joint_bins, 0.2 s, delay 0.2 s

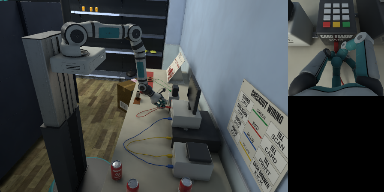R joints -38 84 87 44 -40 135, 610 288 36, 74 0 -67, -55 -59 -60, 15, tips 0 17 121, 19 -10 106, 6 6 135, 14 -17 88, -8 -5 136. Torso joints 981. Base. Camera 511 -938 760, -5 88 -46, 99 9 5

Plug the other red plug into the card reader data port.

129 128 126 128 129 127 21 128 128 128 128 128 128 128 128 128 128 128 128 128 128 128 128 128 128 128
